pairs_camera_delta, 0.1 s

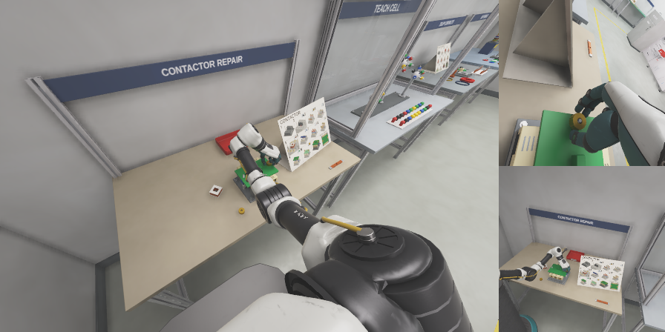R 100 -18 839, 0 69 72, 99 -13 11, 29, tips 15 25 125, 24 69 125, 7 69 125, -10 40 66, -22 39 59. Base. Head -32 46. Camera 709, 0 -69 -72

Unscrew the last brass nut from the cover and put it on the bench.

position x=-1 y=+0 z=+1 rotation rx=-0.1 ry=-2.1 rz=-2.2 grip=-10 thumb thumb_x=+0 thumb_y=+5 thumb_z=+0 index index_x=+0 index_y=-3 index_z=+0 middle middle_x=+0 middle_y=-3 middle_z=+0 ring ring_x=+0 ring_y=+0 ring_z=-1 little little_x=+0 little_y=+0 little_z=+0 | base forward=+0 left=+0 turn_left=+0.0
